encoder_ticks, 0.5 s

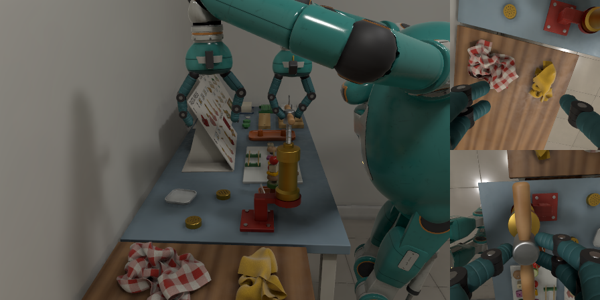R joints 123 -8 -66 52 101 -96 75, 319 262 312, 3 1 -100, 98 20 3, 22, tips 0 -21 145, 12 19 147, -12 17 147. L joints 82 86 -50 83 -82 109 -139, 451 453 347, 0 0 -100, -93 -36 0, 75, tips 0 47 145, 12 -46 146, -12 -46 146. Torso joints 484. Base. Camera 211 1127 544, 28 -89 -35, -96 -29 -4
3449,1962,1303,2641,3196,952,2905,22,0,-21,145,12,19,147,-12,17,147,2981,3024,1476,2992,1115,3292,462,75,0,47,145,12,-46,146,-12,-46,146,484,0,0,2048

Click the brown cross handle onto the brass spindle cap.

3455,1962,1308,2637,3198,946,2904,64,0,-41,145,12,40,146,-12,40,146,2981,3024,1476,2992,1115,3292,462,76,0,47,145,12,-47,146,-12,-46,146,483,0,0,2048
